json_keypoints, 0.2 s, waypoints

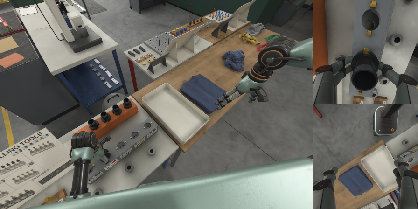R 394 -395 421, 0 0 -100, 0 100 0, 126, tips 0 -75 146, 12 74 147, -12 74 147. L 348 245 131, 1 1 -100, -81 -59 -1, 54, tips 0 35 145, 12 -36 146, -12 -35 146. Base. Camera 125 -12 875, 56 -9 -82, -16 -99 0
{"right": {"points": [394.5, -394.9, 540.7, 394.3, -467.7, 420.6, 394.3, -321.6, 420.8], "thumb": [0.0, -74.9, 145.6], "index": [11.5, 73.6, 146.7], "middle": [-11.5, 73.6, 146.7]}, "left": {"points": [347.2, 244.5, 251.3, 318.5, 223.5, 130.8, 378.1, 267.0, 131.7], "thumb": [0.0, 35.4, 145.1], "index": [11.5, -35.6, 146.4], "middle": [-11.5, -35.5, 146.4]}, "base": [0.0, 0.0, 0.000]}

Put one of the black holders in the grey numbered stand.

{"right": {"points": [393.6, -395.3, 540.7, 393.6, -468.2, 420.7, 393.6, -322.1, 420.8]}, "left": {"points": [346.8, 244.6, 241.4, 324.7, 228.0, 121.0, 372.3, 262.8, 121.9], "thumb": [0.0, 0.3, 132.6], "index": [11.5, -6.8, 138.3], "middle": [-11.5, -6.7, 138.3]}}
